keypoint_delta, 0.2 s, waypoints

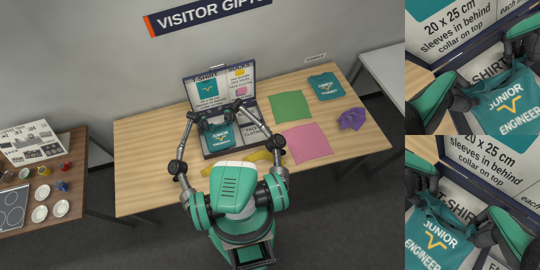R -49 1397 820, -13 87 -48, -31 43 85, 4, tips 16 33 126, 25 52 126, 8 52 127, -12 48 122, -28 49 109. L -184 1395 790, 30 87 -39, 5 -42 -90, 4, tips 16 -33 126, 21 -52 126, 3 -52 126, -13 -48 122, -28 -49 109. Base. Camera 2270, -14 87 47, 99 16 0

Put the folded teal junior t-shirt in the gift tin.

R499506509500501503503498495t503536484i495483492m497486493r500501499l500501500 L497507509500501501501498493t504461483i498520492m502510495r500500500l500499500 B500500500
